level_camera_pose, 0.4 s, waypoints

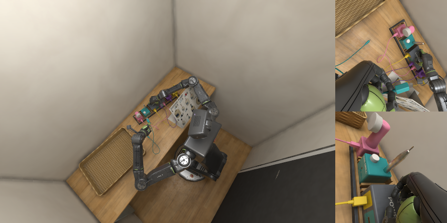R -242 1363 773, -11 99 5, -99 -11 -1, 9, tips 17 30 106, 18 64 108, 6 44 74, -10 40 66, -22 39 60. L -211 1079 451, 55 23 80, 44 -90 -4, 0, tips 18 -37 106, 19 -51 107, 6 -45 63, -10 -43 56, -22 -42 51. Base. Camera 1449, -6 89 45, 100 7 0
R440841443489599505401489499009t500500500i500500500m500500500r500500500l500500500 L447770363555523580544410496000t500500500i500500500m500500500r500500500l500500500 B500500500

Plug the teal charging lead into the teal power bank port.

L461801378562520576526404503000t502485491i503513491
